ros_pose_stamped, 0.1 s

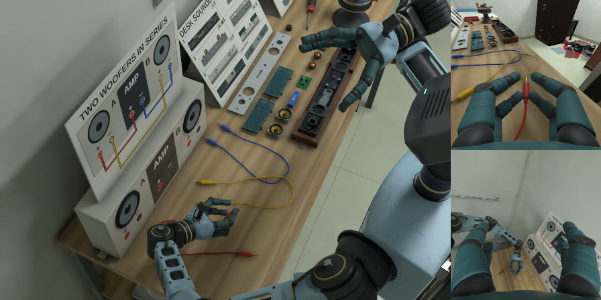R 301 12 617, 34 91 -24, 90 -25 34, 112, tips 19 -66 131, 19 66 131, -19 66 131, -19 -66 131. L 446 118 71, -18 -92 -35, -98 19 1, 15, tips 19 15 131, 19 -16 131, -19 -12 131, -19 12 131. Base. Camera 8 603 1266, 40 -43 -81, -74 -67 -1
right_pose: {position: {x: 0.3014, y: 0.0119, z: 0.6175}, orientation: {x: -0.556, y: -0.556, z: -0.563, w: 0.253}}
right_gripper: {position: 0.1117}
right_thumb: {thumb_x: 0.0186, thumb_y: -0.0658, thumb_z: 0.1312}
right_index: {index_x: 0.0186, index_y: 0.0657, index_z: 0.1312}
right_middle: {middle_x: -0.0186, middle_y: 0.0657, middle_z: 0.1312}
right_ring: {ring_x: -0.0186, ring_y: -0.0657, ring_z: 0.1312}
left_pose: {position: {x: 0.4462, y: 0.1183, z: 0.0713}, orientation: {x: 0.524, y: -0.633, z: 0.361, w: 0.441}}
left_gripper: {position: 0.0149}
left_thumb: {thumb_x: 0.0186, thumb_y: 0.0153, thumb_z: 0.1312}
left_index: {index_x: 0.0186, index_y: -0.0158, index_z: 0.1313}
left_middle: {middle_x: -0.0186, middle_y: -0.0117, middle_z: 0.1305}
left_ring: {ring_x: -0.0186, ring_y: 0.0121, ring_z: 0.1309}
base: {forward: 0.0000, left: 0.0000, turn_left: 0.000}

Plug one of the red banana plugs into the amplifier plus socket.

right_pose: {position: {x: 0.3014, y: 0.0118, z: 0.6174}, orientation: {x: -0.556, y: -0.556, z: -0.564, w: 0.253}}
left_pose: {position: {x: 0.4597, y: 0.1225, z: 0.0729}, orientation: {x: 0.581, y: -0.570, z: 0.411, w: 0.410}}
left_gripper: {position: 0.0151}
left_thumb: {thumb_x: 0.0186, thumb_y: 0.0154, thumb_z: 0.1313}
left_index: {index_x: 0.0186, index_y: -0.0160, index_z: 0.1314}
left_middle: {middle_x: -0.0186, middle_y: -0.0004, middle_z: 0.1258}
left_ring: {ring_x: -0.0196, ring_y: 0.0002, ring_z: 0.1259}
